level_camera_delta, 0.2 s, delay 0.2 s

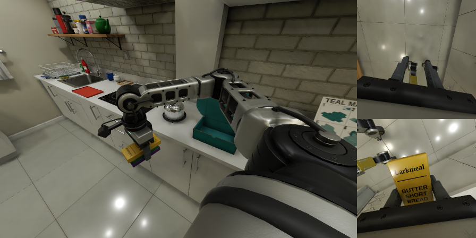R -130 348 285, 0 100 0, -68 0 73, 57. L -379 342 -8, -1 99 13, 67 -9 73, 40. Base. Head -47 36. Camera 1334, 0 58 81, 100 0 0

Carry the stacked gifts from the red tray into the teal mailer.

R500499500500500500488 L500500500 B508500472
